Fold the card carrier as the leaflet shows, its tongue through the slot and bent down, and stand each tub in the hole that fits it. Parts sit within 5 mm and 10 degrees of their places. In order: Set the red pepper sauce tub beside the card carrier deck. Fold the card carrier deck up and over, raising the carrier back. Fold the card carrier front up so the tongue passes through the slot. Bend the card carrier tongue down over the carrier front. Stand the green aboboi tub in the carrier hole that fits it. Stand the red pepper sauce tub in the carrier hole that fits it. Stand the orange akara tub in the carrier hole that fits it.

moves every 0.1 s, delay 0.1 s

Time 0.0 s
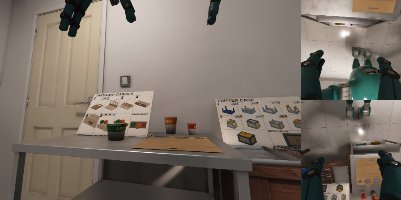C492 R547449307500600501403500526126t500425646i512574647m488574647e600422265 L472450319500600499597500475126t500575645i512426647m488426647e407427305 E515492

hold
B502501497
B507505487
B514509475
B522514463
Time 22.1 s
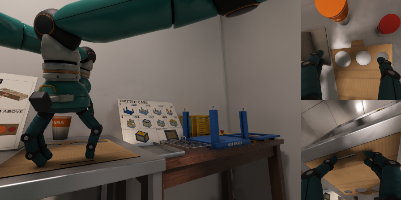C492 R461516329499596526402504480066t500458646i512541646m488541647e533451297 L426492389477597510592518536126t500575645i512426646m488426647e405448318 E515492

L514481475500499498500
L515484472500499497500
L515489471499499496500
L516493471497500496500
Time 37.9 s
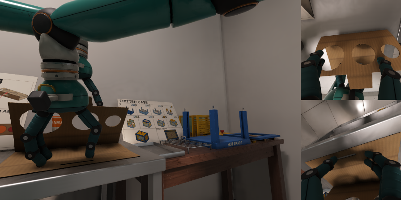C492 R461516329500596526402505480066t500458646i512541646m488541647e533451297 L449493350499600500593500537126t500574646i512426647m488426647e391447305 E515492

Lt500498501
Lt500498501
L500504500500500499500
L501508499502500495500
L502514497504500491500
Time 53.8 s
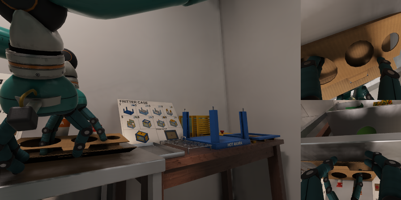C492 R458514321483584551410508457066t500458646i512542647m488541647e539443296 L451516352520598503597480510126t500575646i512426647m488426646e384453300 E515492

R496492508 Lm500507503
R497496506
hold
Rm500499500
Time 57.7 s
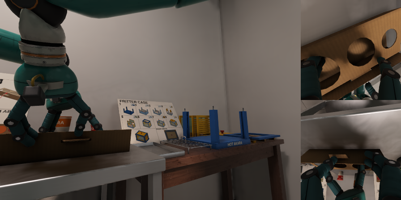C492 R453506330484583553410509458066t500458646i512541647m488541647e536444296 L450514351528596503596472505126t500575646i512428647m488427647e382454296 E515492

R495502508 L499514499499500494500i500499500m500504502
R496502508
R497502507m500501501 Lm500504502
Lt500499500m500504502
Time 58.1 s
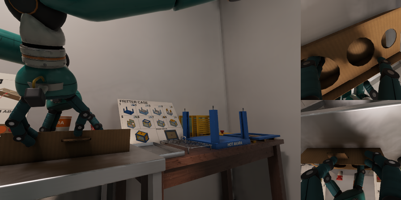C492 R452506332484583553410509458066t500458646i512541647m488541646e535445296 L450514351528596502596471505126t500576645i512426647m488427647e382454297 E515492

L498514499
hold
R499502504m500501501 Lm500503501
R499502503499497500500
R500503503497493500500
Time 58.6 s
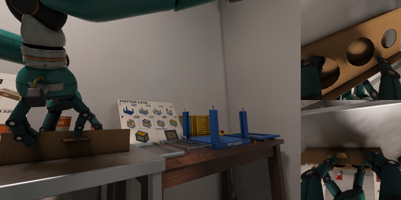C492 R452506332482584552411508456066t500458646i512541647m488541646e535446296 L450514351529596502596471505126t500575645i512426647m488427647e381454297 E515492

R501505501495489501500m500501501
R502507499494487502500e519508508
R502510499495486503500m500499500e520509508
R502513501495488504500 Lm500502501
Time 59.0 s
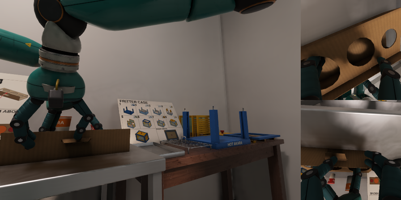C492 R453509331471586541420502439067t500457645i512541647m488542647e543449299 L450514351529596502596471505126t500575645i512426647m488427647e382454296 E515492

R500513504496491505500
R498514506496493504500
R496516508496495503500 L498514499499500494500m500502502
R495517510
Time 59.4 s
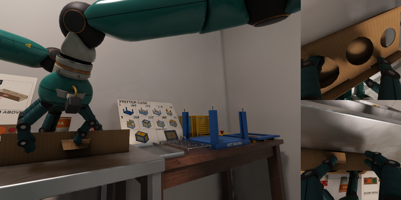C492 R453510332463586536427497432066t500458644i512541647m488541647e547453302 L450514351529596503596471504126t500575645i512425646m488425646e381454297 E515492

R495515508
R497505504t500499501
R498501503499499501500
Rt500498501 Lm500504502
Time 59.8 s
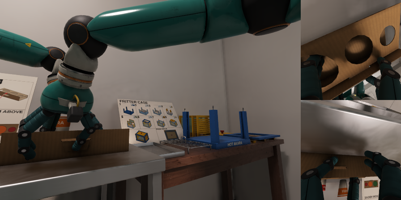C492 R453514333462586533427495432065t500459645i512541647m488541647e547455302 L451514351529596502596471504126t500575645i512426647m488425647e381454297 E515492

hold
hold
Lm500505501
Rt500498501
Rt500497500
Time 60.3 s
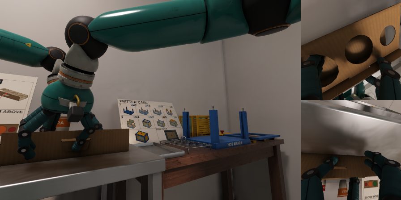C492 R453514333462586533427494432065t500459646i512541647m488541647e547456302 L450514351529596502596471504126t500575645i512426647m488425646e381454297 E515492

hold
hold
Lm500505502
Rt500497500
hold
hold
hold
Rt500497500 Lm500505503
Li500499500m500506503
hold
hold
hold
Rt500496500
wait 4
Lm500507503
hold
hold
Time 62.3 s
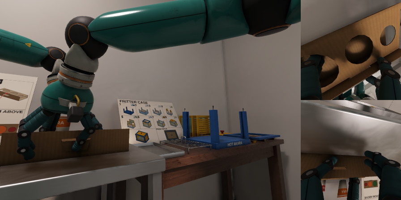C492 R452514333462586533427494431066t500458645i512541647m488541647e548456302 L450514351529596502596471504126t500575645i512426647m488426647e381454296 E515492

Li500500499
hold
L499514499
hold
hold
Li500500501
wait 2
R501501500 L498510499499500497500m500508502
R503500496 L498506498499500499500
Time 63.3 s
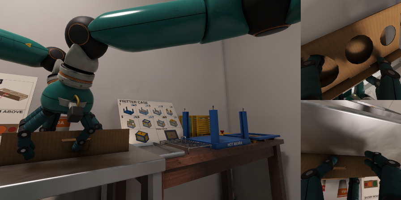C492 R453514333462586533427494431067t500457645i512541647m488541647e548456302 L450514351527596502596473504126t500575645i512426647m488427647e382454297 E515492

R506498490 L499498499500498499500
R507493485500501499500t500499500 L500488499500495499500m500504501
R506484486501503498500t500501500 L500480500500493499500m500498500
R504476489502505498500t500503500 L500476501500493500500m500495498
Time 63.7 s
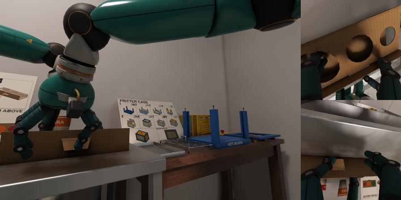C492 R455511328463587534427495432069t500455646i512541647m488541647e550453301 L450511350526597502596474509126t500575645i512426647m488432648e382453296 E515492

R503473492502506498500e496475491 L500472500500494504500m500495498
R502474494502506498500 L500471499499496507500
R501480495501505498500 L500477499499497506500m500498500
R501488497500503498500 L500485500499498504500
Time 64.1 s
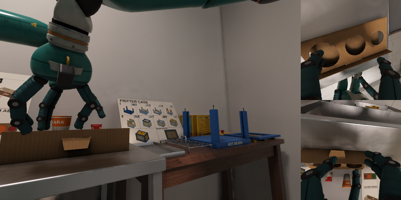C492 R457500325468586540421499439067t500457646i512541647m488541647e549444298 L450499351519598504597480516126t500575645i512426647m488427646e384451297 E515492

R500495499 L499493500499499503500
L500498500
hold
hold
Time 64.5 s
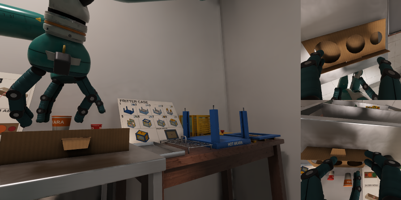C492 R457498324470587540420500440067t500458646i512541647m488541647e548441297 L450496350516599503597484518126t500575645i512426647m488426647e385450299 E515492

hold
hold
R501500499 L501500499
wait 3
R500497500e501503502 L500498500
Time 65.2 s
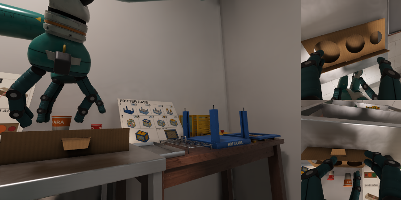C492 R457497324470587540420500440066t500458646i512541647m488541647e548441297 L450496350516599503597484518126t500575645i512426647m488426647e385450299 E515492

R500491499501500500500e501511507 L500491500e499496500
R500483499e500512508 L500482500501500500500e499493502
R500477500e499506506 L500477500e500490503
R499473501e498501503 L500473499e501489503
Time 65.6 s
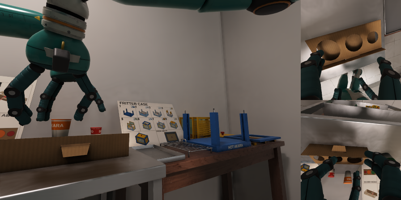C492 R454496323470586540420501440066t500458646i512541647m488541647e545448299 L446494349516599504597483518126t500575645i512426647m488426647e382452298 E515492

R499476500e497499501 L500476500e501491503
R500481500e498497501 L500481500e501492503
R500483500e498496500 L500483500e500491503
R500484500e498496500 L500484500e501490503
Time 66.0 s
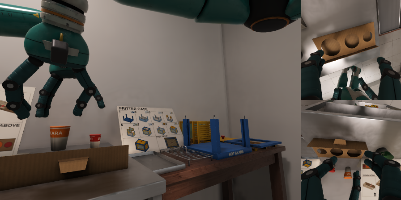C491 R452493317470586541420501440066t500458646i512541647m488541647e543456293 L445492344516599504597483518126t500575645i512426647m488426647e381456295 E515492

R500489501e499501500 L500490501e501493503
R500497501e498508501 L500498501499500500500e501504505
R500501500
hold
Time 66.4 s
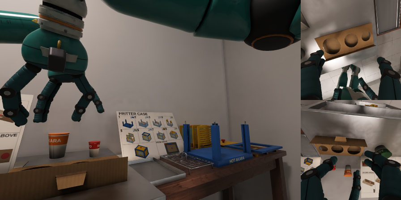C492 R454499317470587540420501440066t500458646i512541647m488541647e544466293 L447498343516599503597484518126t500575645i512426647m488426647e383464296 E515492

R500499500500500501500
hold
E500539
hold
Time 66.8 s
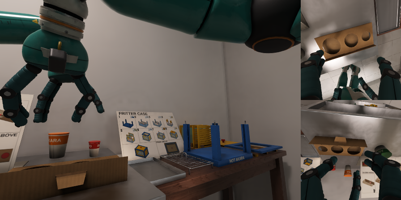C492 R454499317470586540420500440066t500458646i512541647m488541647e544466293 L447498343516599503597483518126t500575645i512426647m488426647e383463296 E515494

hold
hold
hold
hold
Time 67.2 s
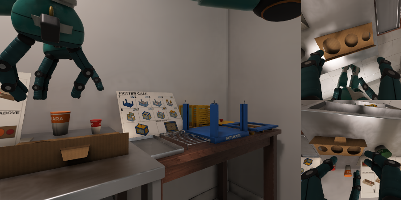C500 R455496316469586540421500439066t500458646i512541647m488541647e546463293 L448495342516599503597483519126t500575645i512426647m488426647e385460294 E515500

E503502
E520514
E547532
E569547
E572549
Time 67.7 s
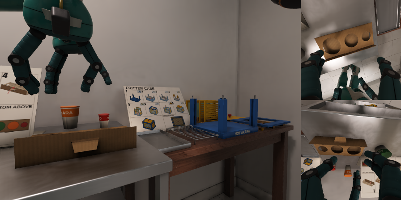C502 R459494316471586541418500442066t500458646i512541647m488541647e548461290 L453493343516599503597483515126t500575645i512426647m488426647e387458297 E519503

E553536
hold
hold
hold
